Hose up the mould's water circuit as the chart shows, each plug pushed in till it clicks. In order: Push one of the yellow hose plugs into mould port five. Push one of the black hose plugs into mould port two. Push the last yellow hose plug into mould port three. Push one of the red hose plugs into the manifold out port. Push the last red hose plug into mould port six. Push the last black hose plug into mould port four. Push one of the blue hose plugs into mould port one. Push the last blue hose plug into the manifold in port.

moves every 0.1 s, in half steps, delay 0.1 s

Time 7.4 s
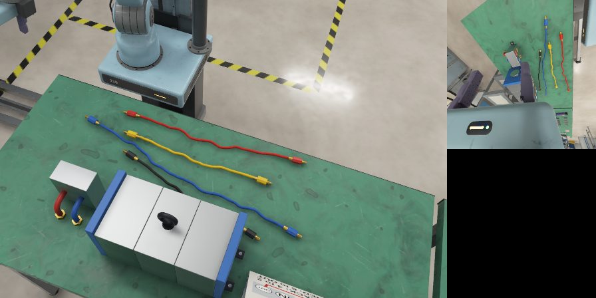C559 R398661418485599496551511585072e438621494

hold
B500502500
B500506500
B500513500
B500519500
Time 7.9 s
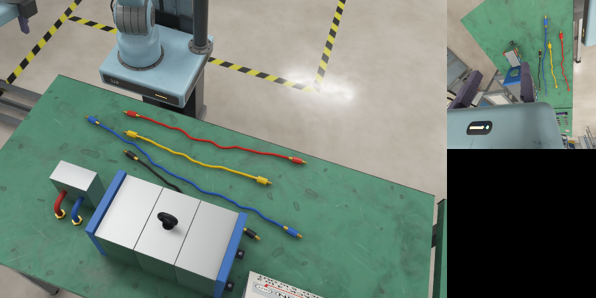C559 R399661418485599496551511585072e439621493

B500526500
B500531500
B500537500
B500543500
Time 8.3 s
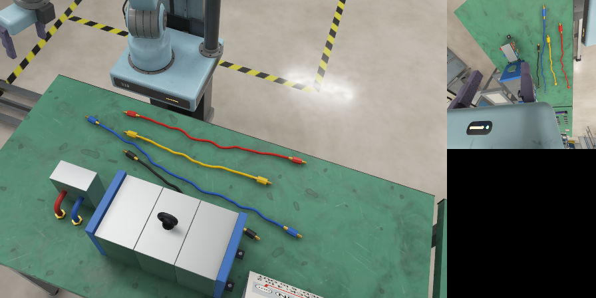C559 R411661414485599496551511585072e449621490

B500548500
B500552499
B500556499
B500560500
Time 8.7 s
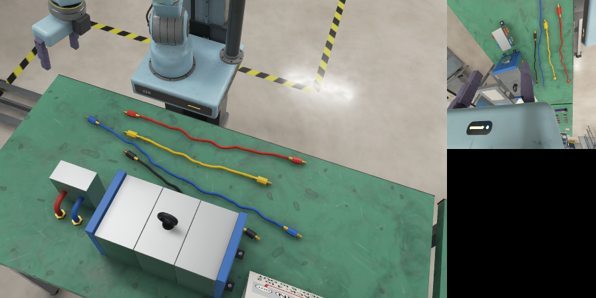C559 R431661406485599496551511585072e468621483

B499563500
B499566500
B500568500
B500569500
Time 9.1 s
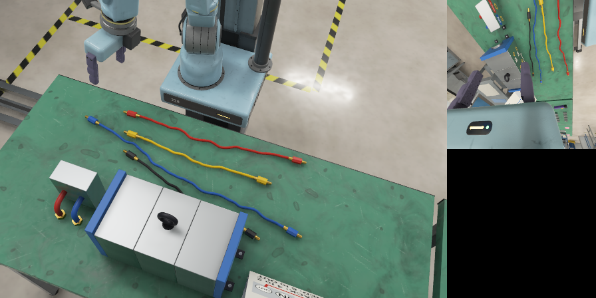C559 R454661399485599496551511585072e494621474

B500569499
B500570499
B500570500
B500569500
